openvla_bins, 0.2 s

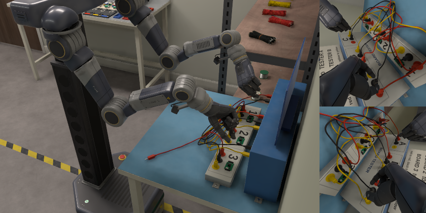R 238 103 1096, 45 88 -11, 66 -25 71, 8, tips 15 30 124, 15 63 126, 6 44 74, -10 40 65, -22 39 59. L 387 -58 1293, 74 58 34, 31 -74 59, 8, tips 15 -30 124, 15 -64 126, 6 -43 74, -10 -40 66, -21 -39 60. Base. Camera 896, -5 -80 -59

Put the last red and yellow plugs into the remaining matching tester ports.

112 128 134 130 152 141 21 128 128 128 128 128 128 128 128 128 128 128 128 128 128 128 121 125 137 123 113 115 21 128 128 128 128 128 128 128 128 128 128 128 128 128 128 128 128 128 128
